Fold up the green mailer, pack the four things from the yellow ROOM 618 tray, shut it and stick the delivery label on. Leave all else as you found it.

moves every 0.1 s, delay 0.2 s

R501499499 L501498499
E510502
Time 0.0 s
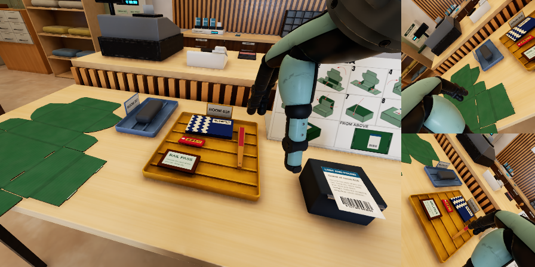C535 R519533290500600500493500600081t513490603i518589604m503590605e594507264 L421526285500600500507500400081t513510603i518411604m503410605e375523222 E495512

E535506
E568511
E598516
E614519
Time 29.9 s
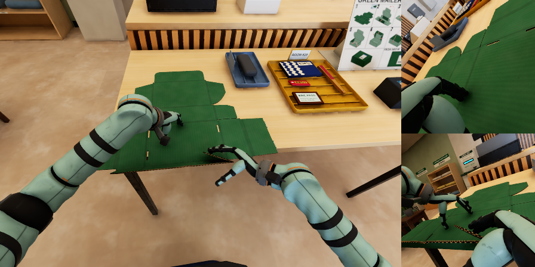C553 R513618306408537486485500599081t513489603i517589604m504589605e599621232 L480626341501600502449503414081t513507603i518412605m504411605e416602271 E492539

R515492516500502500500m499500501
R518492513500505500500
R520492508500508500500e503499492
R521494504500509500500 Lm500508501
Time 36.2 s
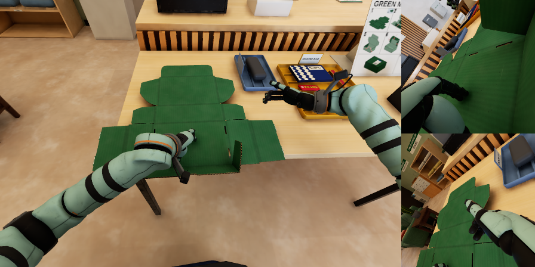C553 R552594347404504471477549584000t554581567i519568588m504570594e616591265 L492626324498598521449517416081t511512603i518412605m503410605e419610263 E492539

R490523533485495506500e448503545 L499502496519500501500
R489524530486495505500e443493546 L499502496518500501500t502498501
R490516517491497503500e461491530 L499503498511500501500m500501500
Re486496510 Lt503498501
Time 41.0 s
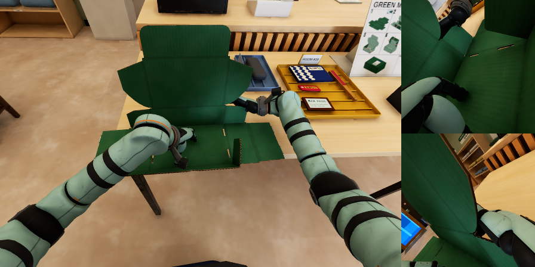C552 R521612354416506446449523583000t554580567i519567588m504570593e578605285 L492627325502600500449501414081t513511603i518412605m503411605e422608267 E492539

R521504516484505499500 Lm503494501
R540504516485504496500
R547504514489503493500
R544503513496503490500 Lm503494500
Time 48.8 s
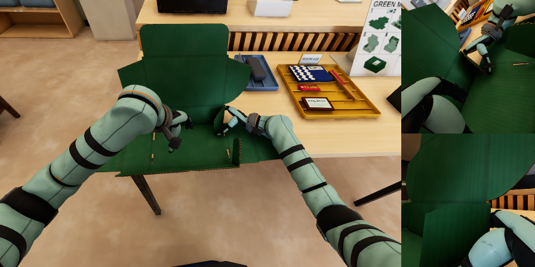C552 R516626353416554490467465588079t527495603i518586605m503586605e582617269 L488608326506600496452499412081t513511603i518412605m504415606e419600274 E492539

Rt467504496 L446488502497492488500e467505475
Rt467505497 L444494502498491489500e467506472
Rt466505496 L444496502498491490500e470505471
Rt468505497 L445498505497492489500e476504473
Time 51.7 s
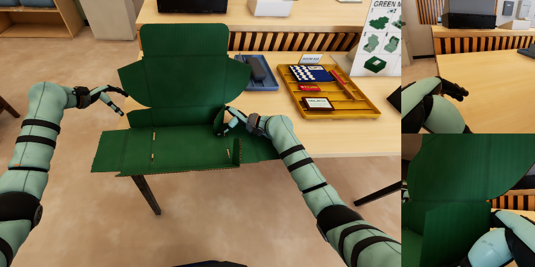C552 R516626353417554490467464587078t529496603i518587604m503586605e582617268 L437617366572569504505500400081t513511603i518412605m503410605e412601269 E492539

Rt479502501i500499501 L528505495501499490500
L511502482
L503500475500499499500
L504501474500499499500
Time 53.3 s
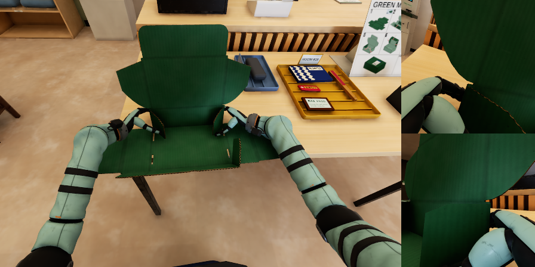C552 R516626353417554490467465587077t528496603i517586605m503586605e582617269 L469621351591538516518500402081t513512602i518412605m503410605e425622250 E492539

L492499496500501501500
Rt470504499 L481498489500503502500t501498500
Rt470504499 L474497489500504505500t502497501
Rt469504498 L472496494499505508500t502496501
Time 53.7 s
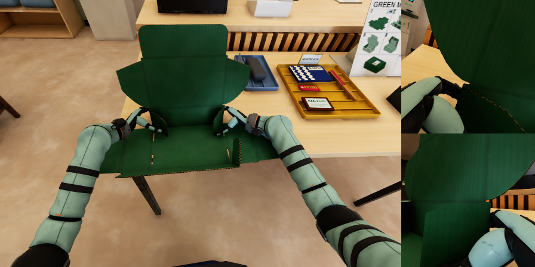C552 R516626353416554490467465588077t528496603i518586605m503586605e582617269 L468621351591538516517500402081t514511602i518412605m503410605e423621250 E492539

L465493495498504511500t500497501
Rt468504498 L457490492498501513500t498500501
Rt467505498 L452489487498500514500t498502500
L453489484498500514500t499502500e468485490
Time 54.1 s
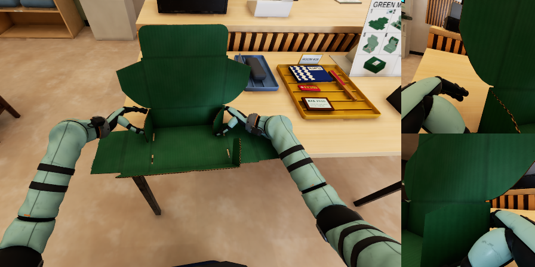C552 R516626353416554490467465588077t527496603i518586605m503586605e582617269 L454619347585551511512501401081t515508603i518412605m503410605e412618249 E492539

Rt468504497 L463494474499499508500e476495477
Ri500499500 L477501461500498499500e484507460
L490506453501497493500e494515448
Ri500498500 L500508450502496490500e504518443
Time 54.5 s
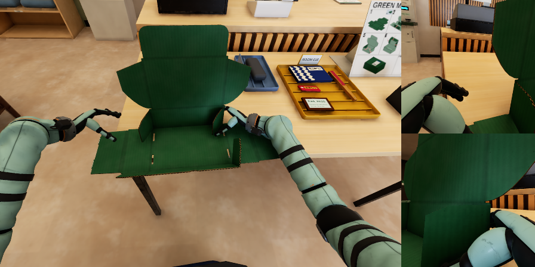C552 R516626353416554490467465588077t527496604i518586605m503586605e582617269 L435616335577562512515501401081t513510603i518412605m503410605e397614237 E492539

Rt470504497 L504510449502497488500e511517440
Rt469504497i500498501 L505511448502497488500e516514439
Rt470503497i500498501 L505511448502497488500e521509438
Rt474503498i500497501 L505511449502497488500e525505439
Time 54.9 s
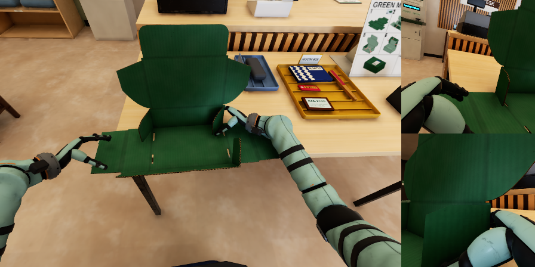C552 R516626353416554490467465588076t527496604i518584605m503586605e582617269 L435620315584551518520502402081t513510603i518412605m503410605e399620218 E492539

Rt475503499i500497501 L506510449502497488500e529500440
Rt472503498 L508510449502496488500e534496442
Rt474503499 L520508462502497490500e537497456
L536506480501499493500e538502476
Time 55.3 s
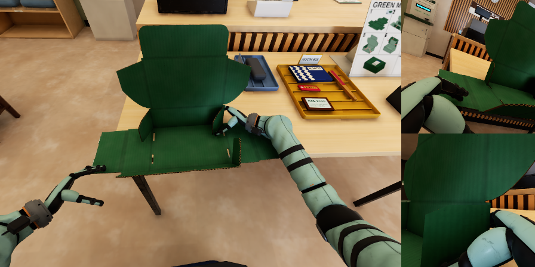C552 R516626353416554490467465588075t528496604i518581606m503586605e582617269 L438624290591533525527501404081t513510603i518412605m503410605e413622184 E492539

Rt475503499 L547503497e535507494
Rt476502499i500500499 L549500509500500499500e523508506
Ri500501499 L534499510e508506508
Rt476503500i500502499 L513499505e500502504
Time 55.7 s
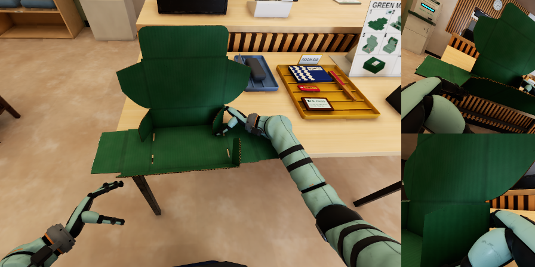C552 R515626353417554490467465587074t528496603i518581606m503586605e582617269 L457626286592528527528500404081t513510603i518412605m503410605e427624180 E492539

hold
hold
Rt475503500i500499500
Rt474503500i500498501
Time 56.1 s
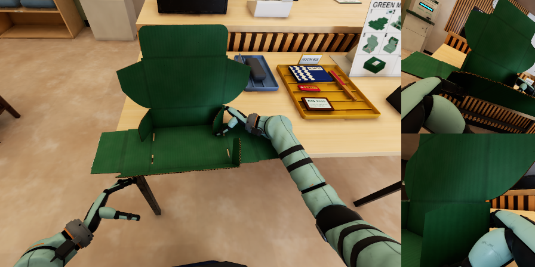C552 R516626353417554490467464587075t528496603i518582605m503586605e582617269 L460626287592528527528500404081t513510603i518412605m503410605e428624181 E492539

Ri500497501
Rt473503499 L499498502
L496494509
Rt472503499i500498500 L493489517
L490487522499501501500
L490486524499502502500
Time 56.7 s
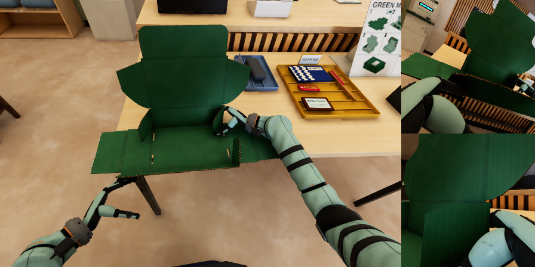C552 R515626353416554490467465587074t527496603i517580606m503586605e582617269 L459624290592528527528500404081t513510603i518412605m503410605e425626185 E492539

L492490524i501497499
Rt471503499i500500501 L496495523500501502500i501496499e494505527
Rt471502499i500499501 L502498523499502503500i501495498
Rt470502498i500499500 L507500522499502503500i501495498
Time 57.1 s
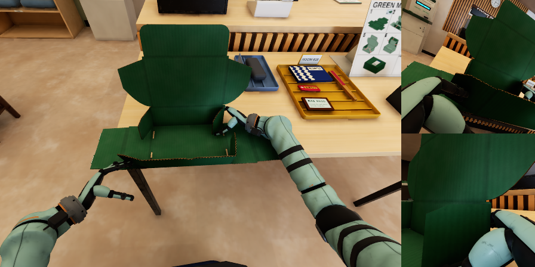C552 R516626353416554491467464588072t527498603i517579606m503586605e582618269 L456620300592530524525500403081t513510603i517414605m503410605e419628198 E492539

Rt470502498 L513502521499503503500
Ri500501499 L517502519499503504500i501497499
Rt469503499i500502500 L519502514500503504500
Rt469503498i500502500 L519502509500504502500
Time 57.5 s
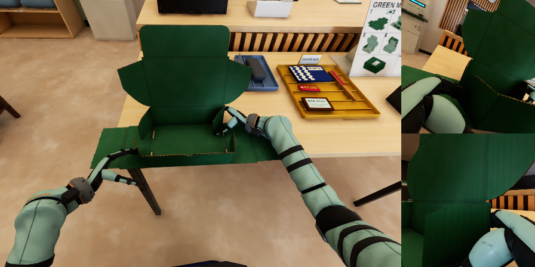C552 R515626353416554491468464588071t527498604i517578607m503586605e582618269 L459620308592534520522500402081t513510603i518410604m503410605e418629207 E492539

Rt468503498 L519502504500506501500i500501500e506502512
Rt467503497 L518502501500507501500i500502501
L518502497499508500500
Rt466503497i500501500 L516501495499507500500i500502501
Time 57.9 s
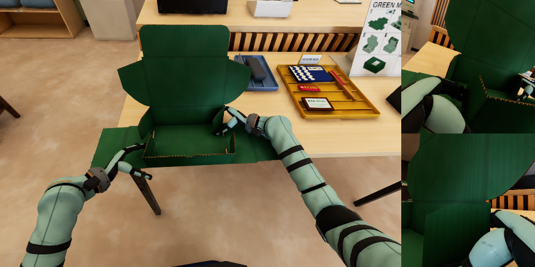C552 R515626353416554491468465588072t527498604i517580606m503586605e582618269 L467621312592537514515501401081t513510603i518408603m503410605e420630214 E492539

L509501497500504500500i500503501
Rt465503497i501501500 L500499500
Rt465503496 L490496503500496500500
Rt464504496 L482494504500492500500i499501500
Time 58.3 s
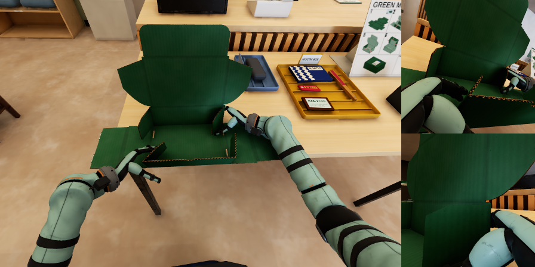C552 R515626353416554491468465588073t526498604i517582606m503586605e582618269 L473622310593537506506500400081t513510603i518410604m503410605e420630216 E492539

Rt465504496 L478493501500491500500
Rt465504496i500501499 L477492496501492500500
Rt464504495 L475493492507497503500e492497483
L473494491513502507500e485494484
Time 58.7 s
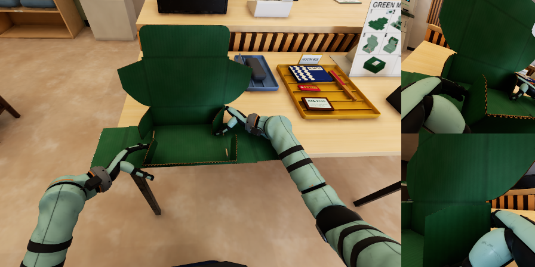C552 R515626353416554491468465588073t526498604i518582606m503586605e582618269 L465620311591537516517501401081t513510603i518411604m503410605e419629212 E492539

Rt465504495i500501500 L472496491515503509500i500499500e482492484
Rt465504495 L473499490515504509500t500497501i500503501m500504500e485493483
Rt465504496i500499501 L475503489515504509500t500496501i500507502m500502500
Ri500498501 L477508489516504509500t500484503i500514503m500506501
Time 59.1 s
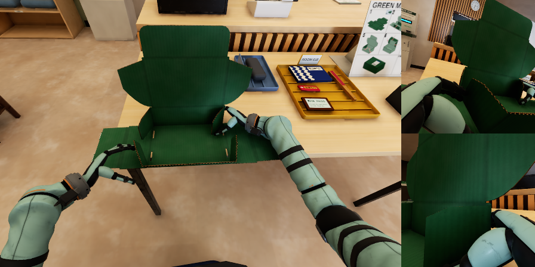C552 R515626353416553491468465588074t525498604i518583605m503586605e582618269 L455618308588542522515518403081t513510603i518411604m503410605e413627207 E492539

Rt465503495i500497500 L479513488516504509500t499496501i500503501m500503500
Rt466503495i500498500 L480516487515504509500t499503499i500496499m500501500
L481518487515504509500
Rt467503496 L481519487515504510500t500504499
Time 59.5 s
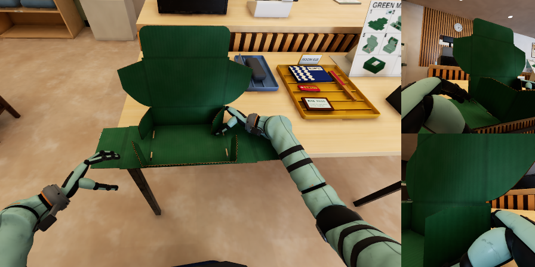C552 R515626353416554491468465588073t525498605i518581606m503586605e582618269 L443622301583549528504545411071t513501606i517420607m503416605e412625197 E492539

L481519487515504510500
Rt468502496 L482518487515504509500
Rt469502496 L482519487515504509500
Rt469502497 L482520488515504510500
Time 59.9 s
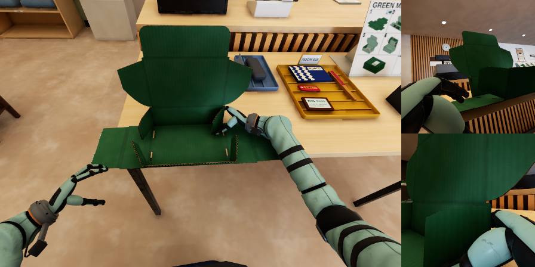C552 R515626353416554491468465588073t526498604i518581606m503586605e582618269 L434631295577552536491565424079t512507604i517415605m503415605e416626194 E492539

Ri499499500 L486520492515504510500
Rt470503497 L491522497515504510500
Rt470502497 L497524503514504509500
Rt471502498 L501525508514504509500
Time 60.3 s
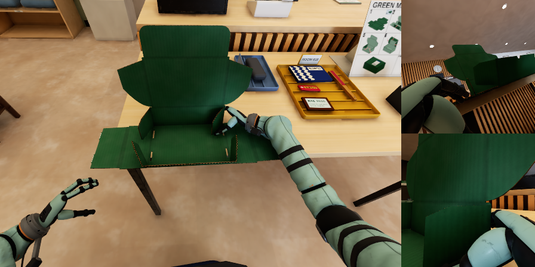C552 R515626353416554491468465588073t526498604i517581606m503586605e582618269 L427639291573553544479577440079t512507604i517415605m503415605e418627195 E492539

Rt472502499 L505526511515504510500
Ri501499501 L506524512513504509500
L504513507507502506500
L501503502
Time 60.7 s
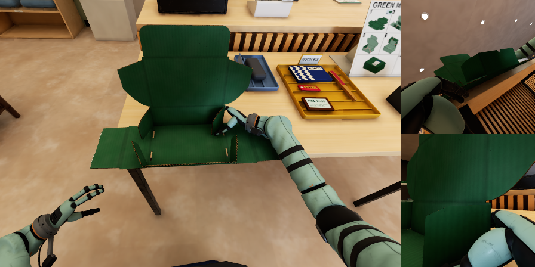C552 R515626353416554491467465588072t527498604i517580606m503586605e582618269 L427650293568551552465586462079t512507604i517415605m503415605e420629203 E492539

Rt472501498
Rt471502498i500501499
Rt470502498i500502499
Ri500503499
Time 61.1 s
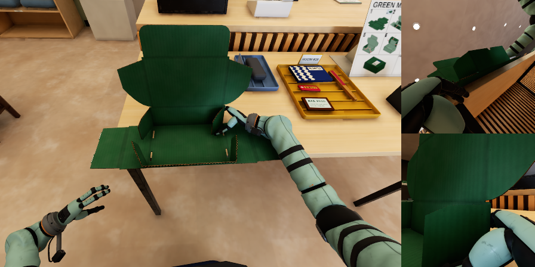C552 R516626353416554491467465588072t527498604i518580607m503586605e582617269 L428653295567551554460586468079t512507604i517415605m503415605e420629207 E492539

Rt469502498 L501499505500501500500
L501499518500504500500
Rt468503498 L500499530500506500500
Rt468502497 L500498535499507500500
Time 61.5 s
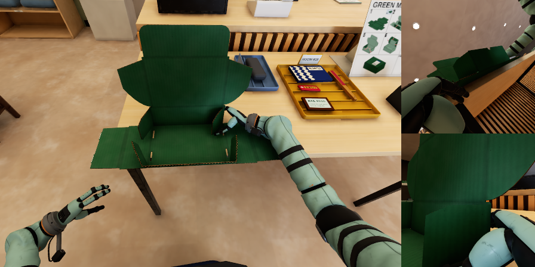C552 R515626353416554491467464588073t527498604i517583606m503586605e582618269 L428653296567551554460586468079t512507604i518415605m503415605e420629207 E492539

Rt467503497i500499500 L501491531499506500500
L500471517500503501500
L501455505500501500500
Rt466503497 L504455500499499499500
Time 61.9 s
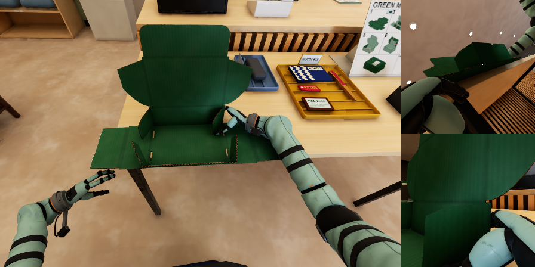C552 R515626353416554491467465588074t526498604i517582606m503586605e582618269 L428652309572551547458586472079t512507604i517415605m503415605e415627223 E492539

Rt466504496i501499500 L508462500498498497500e504502489
Rt466503496i501498501 L510470500496496493500
Rt465503496 L511475500494495490500
Rt465504496i500498501 L511478499493494489500
